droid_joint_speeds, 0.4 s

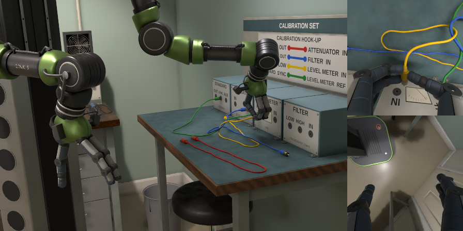R joints 5 -35 120 0 -112 0, 217 -232 927, 22 -2 -97, 97 -9 22, 126, tips 0 -75 146, 12 74 147, -12 74 147. L joints 16 11 75 -37 -102 -64, 469 400 910, 3 3 -100, -69 73 0, 6, tips 0 12 126, 12 -10 129, -12 -12 130. Torso joints 816. Base. Camera 707 -903 1257, -37 90 -24, 93 37 -5

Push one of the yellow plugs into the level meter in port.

[0.00, 0.00, 0.00, 0.00, 0.00, 0.00, 0.00, 0.000, 0.000, 0.000, 0.000, 0.000, 0.000, 0.000, 0.000, 0.000, -0.02, 0.09, -0.20, -0.03, 0.17, -0.07, 1.00, 0.000, 0.000, 0.000, 0.000, 0.000, 0.000, 0.000, 0.000, 0.000, 0.000, 0.000, 0.000, 0.000]
